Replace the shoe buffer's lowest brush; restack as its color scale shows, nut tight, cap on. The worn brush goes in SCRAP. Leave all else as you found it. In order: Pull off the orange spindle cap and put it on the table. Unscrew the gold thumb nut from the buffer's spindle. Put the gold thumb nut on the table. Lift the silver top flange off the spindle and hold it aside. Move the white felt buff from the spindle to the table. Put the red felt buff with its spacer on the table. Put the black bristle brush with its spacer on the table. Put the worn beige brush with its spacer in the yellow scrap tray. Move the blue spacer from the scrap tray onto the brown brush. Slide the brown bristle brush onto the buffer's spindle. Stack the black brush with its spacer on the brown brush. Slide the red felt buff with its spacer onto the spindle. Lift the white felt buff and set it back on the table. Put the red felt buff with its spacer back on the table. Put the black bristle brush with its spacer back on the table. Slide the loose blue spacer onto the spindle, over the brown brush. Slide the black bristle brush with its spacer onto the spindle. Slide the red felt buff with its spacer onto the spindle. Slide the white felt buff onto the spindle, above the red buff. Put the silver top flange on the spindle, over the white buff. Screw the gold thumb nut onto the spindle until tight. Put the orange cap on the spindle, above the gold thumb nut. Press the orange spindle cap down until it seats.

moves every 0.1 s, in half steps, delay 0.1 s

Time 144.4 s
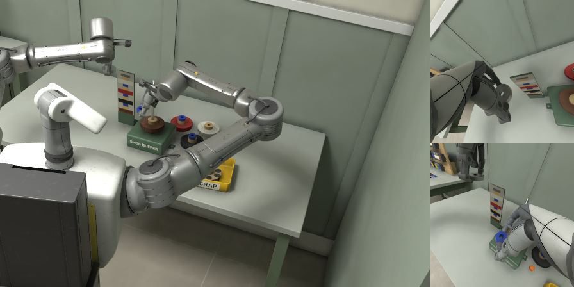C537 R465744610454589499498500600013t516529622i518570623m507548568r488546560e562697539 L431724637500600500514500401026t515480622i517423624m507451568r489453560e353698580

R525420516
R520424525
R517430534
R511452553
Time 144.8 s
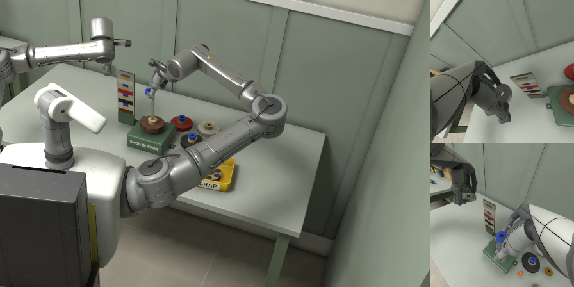C537 R471727615454589499498500600013t516529622i518570623m507548568r488546560e563692536 L431724637500600500514500401026t515480622i517423624m507451568r489453560e353698580

R505476568
R499496565
R498506549
R499504525
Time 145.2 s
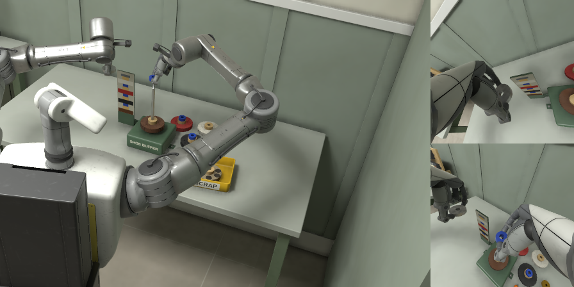C537 R472723628454589498497501600013t516529622i518570623m507548568r488546560e558693543 L431725638500600500514500401026t515480622i517423624m507451568r489453560e354698580

hold
hold
hold
hold
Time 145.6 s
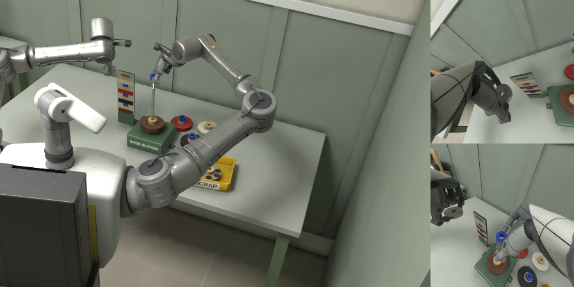C537 R472723630454589499498500600013t516529622i518570623m507548568r488546560e557694545 L431724637500600500514500401026t515480622i517423624m507451568r489453560e353697580

hold
R497498497
R495498496t500508498
Rt500508498
Rt500508498
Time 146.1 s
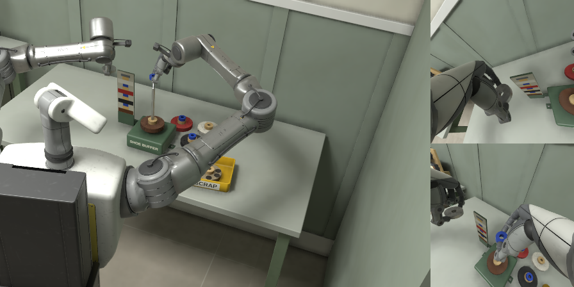C537 R472724630454589499498500600013t516529622i518570623m507548568r488546560e557694545 L431724637500600500514500401026t515480622i517423624m507451568r489453560e353697580

Rt500508498
Rt500508498
R499498498t500508498
R500500500t500508498
R502508501t500508498
R500520500t500508498e499504502
R499538498t500508498e501512502
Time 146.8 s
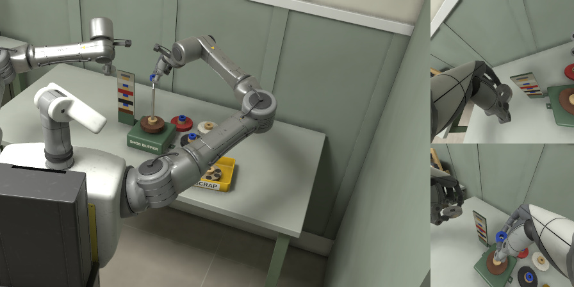C537 R472725631454589499498500600013t516529622i518570623m507548568r488546560e557695545 L431724637500600500514500401026t515480622i517423624m507451568r489453560e353697580

R497554497t500508498
R498568499t500508498
R499578498t500508498
R499586498t500508498
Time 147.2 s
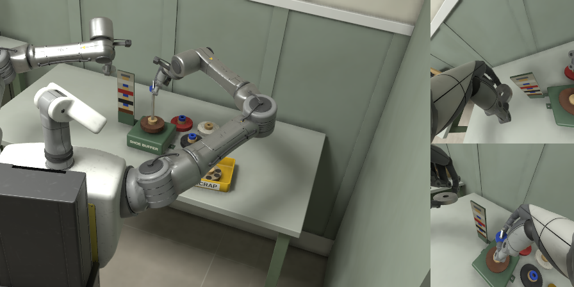C537 R472738631454589499498500600013t516529622i518570623m507548568r488546560e558699545 L431724637500600500514500401026t515480622i517423624m507451568r489453560e353697580

R497588497t500508498
R497586497t500508498
R496582499t500508498
R499572498t500508498e495532509
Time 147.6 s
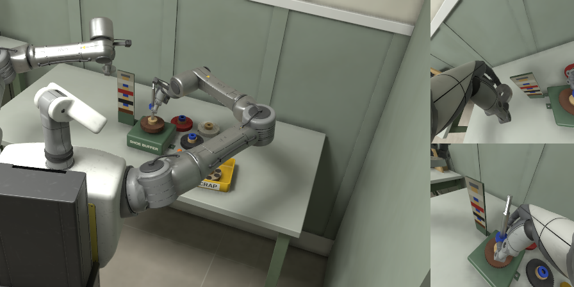C537 R472758631454589499498500600013t516529621i518570623m507548568r488546560e559707545 L431724637500600500514500401026t515480622i517423624m507451568r489453560e353697580

R499552498
R497528497
R499510498t500508498
Rt500508498
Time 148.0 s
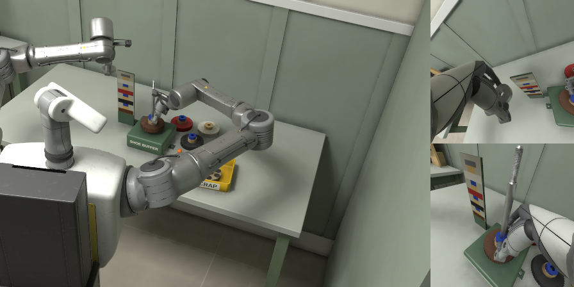C537 R472768631454589499498500600013t516529621i518570623m507548568r488546560e559712546 L431724637500600500514500401026t515480622i517423624m507451568r489453560e353697580

Rt500508498
Rt500508498
Rt500508498
Rt500506499i501494498
R497500497t500502500i500498500
Rt500499500i500501500
hold
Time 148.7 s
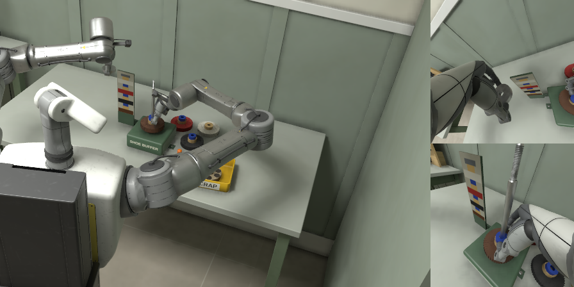C537 R472768631454589499498500600014t516529622i518571624m507548568r488546560e559712546 L431724637500600500514500401026t515480622i517423624m507451568r489453560e353697580

hold
Rt500499500i500501500
R501496498t500497500i500503500
R515490498t499492500i499508500m500499504r500499503
R535484500t498491502i498510500m500498507r500499506
R563482500500502500500t499494501i499508500m500498508r500499507
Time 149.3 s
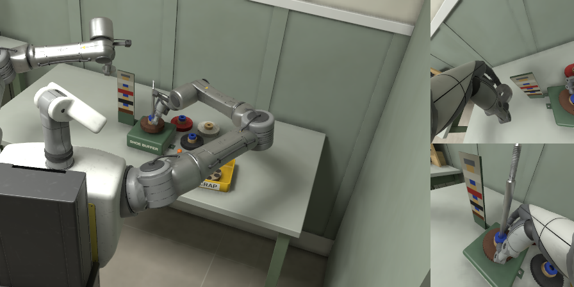C537 R474768631454589499498500600020t516525622i518575624m507548569r488546560e559712545 L431724637500600500514500401026t515480622i517423624m507451568r489453560e353697580

R582486499502506501500m500500507r501499506
R584506498502516501500i500501500m500501505r501499505
R578528498500526500500r501499504
R567542499500532500500m500500502
